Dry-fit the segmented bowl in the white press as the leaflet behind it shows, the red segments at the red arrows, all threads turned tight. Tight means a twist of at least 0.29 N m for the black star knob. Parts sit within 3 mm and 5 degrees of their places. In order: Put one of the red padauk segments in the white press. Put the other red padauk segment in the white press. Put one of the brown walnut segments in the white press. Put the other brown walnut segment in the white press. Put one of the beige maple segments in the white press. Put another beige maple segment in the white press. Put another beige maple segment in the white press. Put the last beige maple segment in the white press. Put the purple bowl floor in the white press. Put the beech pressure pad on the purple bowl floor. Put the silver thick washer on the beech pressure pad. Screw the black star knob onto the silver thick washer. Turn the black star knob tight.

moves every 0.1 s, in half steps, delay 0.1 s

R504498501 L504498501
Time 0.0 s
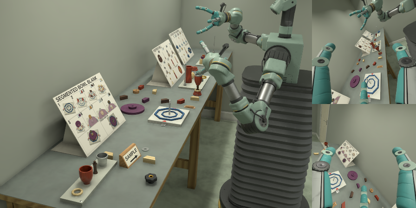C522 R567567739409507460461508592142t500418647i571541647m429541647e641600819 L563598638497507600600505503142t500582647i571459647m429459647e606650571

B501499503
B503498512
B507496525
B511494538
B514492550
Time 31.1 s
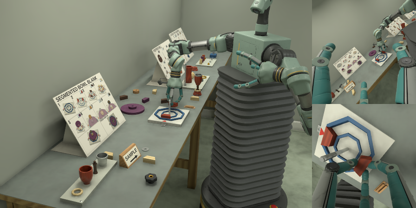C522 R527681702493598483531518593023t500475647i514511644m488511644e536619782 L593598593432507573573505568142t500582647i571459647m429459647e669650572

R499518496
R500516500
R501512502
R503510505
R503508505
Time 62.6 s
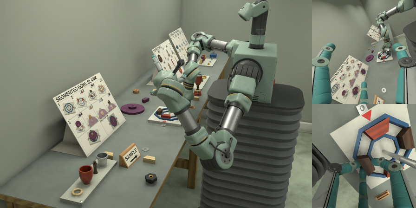C522 R538686680481598503480493598022t500483644i524514647m488504644e566598739 L507598564493507600600505507142t500582647i571459647m429459647e553650499

Rt500499500i501500500m499500500
Rt500497500i502501500m498501500
Rt500496500i502501499m497502500
R502498501t500495500i503502499m496503500
Rt500489502i505503500m487510502
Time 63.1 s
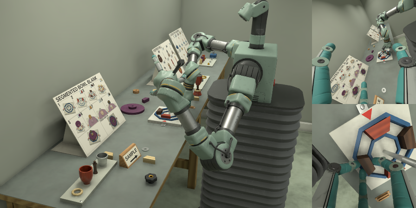C522 R538686680481598503480493598027t500481644i527515647m486504644e567598739 L507598564493507600600505507142t500582647i571459647m429459647e553650499

Rt500487503i503502500m485512503
Rt500488503i499500500m485513503
R506488502t500491502i496498500m487511503
R508470502t500497501i499499500m494506502
R514454510500502500500t500499500m496504501
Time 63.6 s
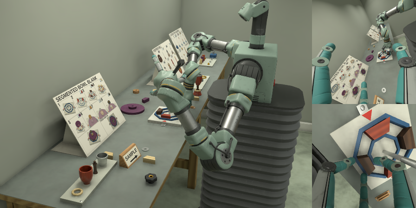C522 R538685680481598503480493598052t500465647i528516647m471518646e567596739 L507598564493507600600505507142t500582647i571459647m429459647e553650499

R518444526500504500500t500501500m501499500
R524450553500512500500t500502500m502498500
R531458580501526498500i499500500m502497500
R540470601499544498500
R543478612499560496500
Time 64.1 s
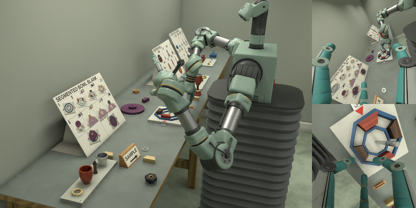C522 R542676689482598505489493599050t500467647i528516647m471517647e580590747 L507598564493507600600505507142t500582647i571459647m429459647e553650499

R543484617497570495500
R543488618499576496500
R543490617499578498500e608504537
R543492617499578498500e606506530
R543492617497578497500e602506523
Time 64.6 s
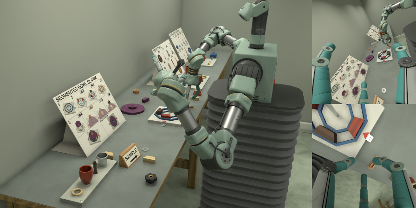C522 R551673714489599511540494592049t500467647i528516647m472516647e604590757 L507598564493507600600505507142t500582647i571459647m429459647e553650499

R543494618497578497500
R543498618497578497500
R543500618497578497500
R540506614497574497500
R538510607498570499500
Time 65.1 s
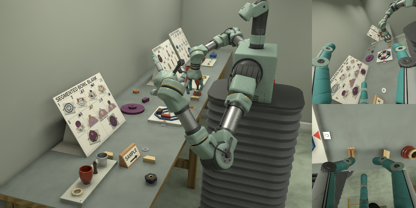C522 R560673739498599511583495555049t500467647i528516647m472516647e624594760 L507598564493507600600505507142t500582647i571459647m429459647e553650499

R533518589498558499500
R526524568500542500500
R519522543500524500500
R510514522500512500500
hold
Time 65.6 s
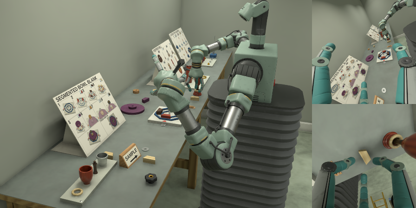C522 R566677755502600510597495523049t500467647i528516647m472516647e631597760 L507598565493507600600505507142t500582647i571459647m429459647e553650499

hold
hold
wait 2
R501496496
hold
hold
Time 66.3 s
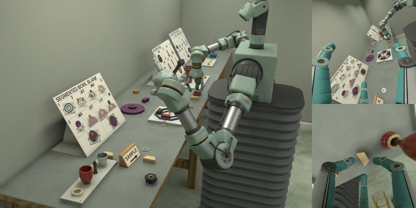C522 R566677755502600510597495523049t500467647i528516647m472516647e631597760 L507598565493507600600505507142t500582647i571459647m429459647e553650499

hold
hold
R502512499
R502524499
R503538497
R501542498
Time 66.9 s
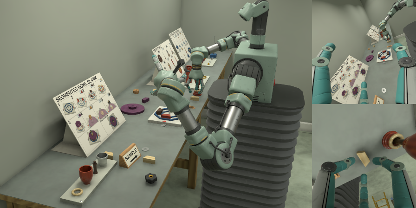C522 R566681755502600510597495523049t500467647i528516647m472516647e630598760 L507598565493507600600505507142t500582647i571459647m429459647e553650499

R501546498501502498500
R502544501t500505499i497498500m504498500
R502538499t500506499i496497500
R502528499t500506500i496497500m504498500
R502516499t500505500i496498500m504498500
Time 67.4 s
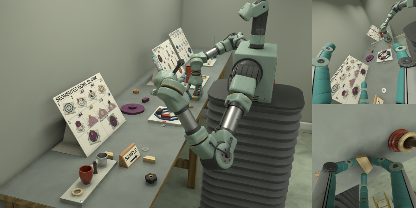C522 R566690755504599510597494522040t500473646i524514647m475514647e626600760 L507598565493507600600505507142t500582647i571459647m429459647e553650499

Rt500504500i496498500m504498500
Rt500505500i496498500m504497500
Rt500499500i500500499m505497500
Rt500499500
Rm506498500
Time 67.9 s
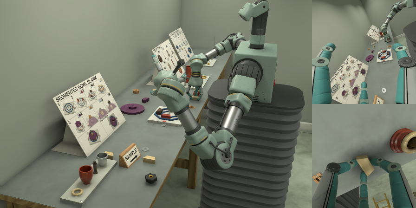C522 R566691755503599510597494522034t500475647i524514646m480511647e626601760 L507598564493507600600505507142t500582647i571459647m429459647e553650499

Rm506498500
Rt500501500m502500499
Rt500504499i495497499m505498497
Rt500508497i490495497m509496495
Rt500509497i488494496m511495495
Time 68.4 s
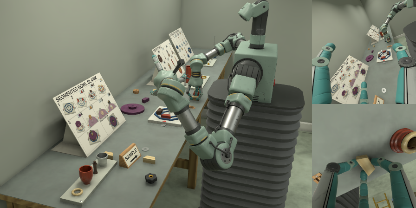C522 R566691755503599510597494522027t500479645i524513646m485507645e626601760 L507598565493507600600505507142t500582647i571459647m429459647e553650499

hold
R501486498m508498497
R499466496
R491452487502502501500i488493495m506501498e496482499
R480452476502508501500i489492495m505502498e482478499
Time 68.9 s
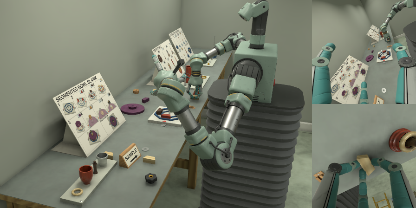C522 R566687754503599510597495522023t500482645i523514646m487503644e627600760 L507598565493507600600505507142t500582647i571459647m429459647e553650499

R467462461502522501500
R458470452500540500500
R449474446502558501500m505503498
R446476443502570499500
R444480442502578499500m506503499
